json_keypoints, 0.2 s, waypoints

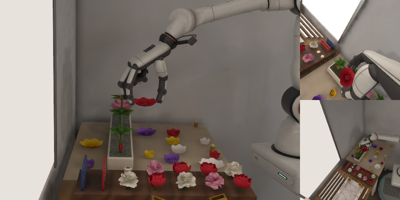R 610 -109 226, -1 0 -100, 100 1 -1, 78, tips 21 17 177, 34 116 178, 9 117 178, -14 58 86, -31 57 78. Base. Camera 1029 1158 553, -32 -92 -24, -95 31 5
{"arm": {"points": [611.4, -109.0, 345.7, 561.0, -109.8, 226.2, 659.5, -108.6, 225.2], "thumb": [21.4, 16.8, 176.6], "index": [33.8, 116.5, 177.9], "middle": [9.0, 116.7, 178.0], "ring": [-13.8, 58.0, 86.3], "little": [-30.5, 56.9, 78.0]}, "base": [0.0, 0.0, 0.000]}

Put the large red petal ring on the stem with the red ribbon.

{"arm": {"points": [661.1, -83.3, 345.7, 619.0, -83.2, 225.8, 702.6, -84.4, 225.6], "thumb": [21.1, 20.0, 176.5], "index": [33.6, 113.8, 177.9], "middle": [9.0, 115.9, 177.9], "ring": [-13.9, 58.2, 85.9], "little": [-30.1, 56.9, 78.0]}, "base": [-0.5, -0.3, 0.000]}
